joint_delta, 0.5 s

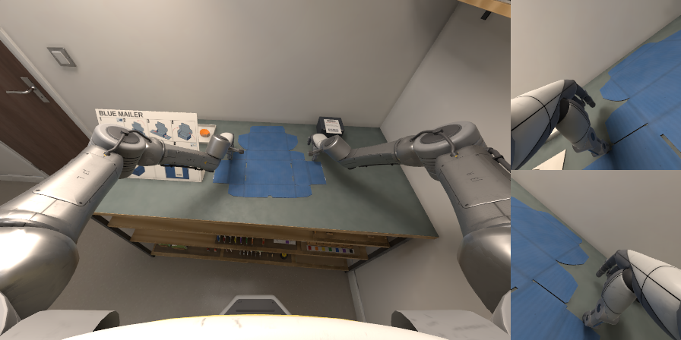R joints 68 44 -117 61 -12 -19 136, 810 -280 27, 24 1 -97, 97 7 25, 51, tips 11 5 134, 17 99 135, 7 47 80, -11 43 71. L joints 70 29 -111 63 12 -35 115, 817 121 27, 24 0 -97, -97 3 -24, 51, tips 11 -6 135, 16 -99 136, 7 -47 80, -11 -43 71. Torso joints 867. Base. Head 0 50. Camera 135 0 700, 63 0 -77, 0 -100 0

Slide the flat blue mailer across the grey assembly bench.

R479594507645426427522508t499492500m500500500r500500499 L489529508657448368540507t499506499i500499499m500500500r500500500 B500500500
